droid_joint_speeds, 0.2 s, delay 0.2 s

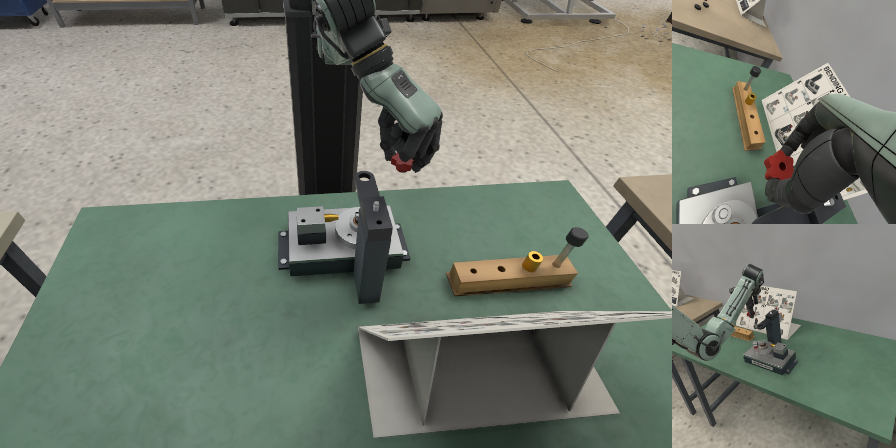R joints 8 23 101 29 -99 -42, 644 29 266, 0 0 -100, 71 71 0, 19, tips 20 30 149, 20 82 150, 8 54 75, -13 51 67. Torso joints 831. Base. Camera 1158 -185 677, -67 12 -73, 16 99 2

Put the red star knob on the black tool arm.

[0.10, 0.29, -0.40, -0.23, 0.24, 0.23, 0.97, 0.000, 0.000, 0.000, 0.000, 0.000, 0.000, 0.000, 0.000, 0.000, 0.000, 0.000, 0.000, 0.000, 0.000, 0.000, 0.00]
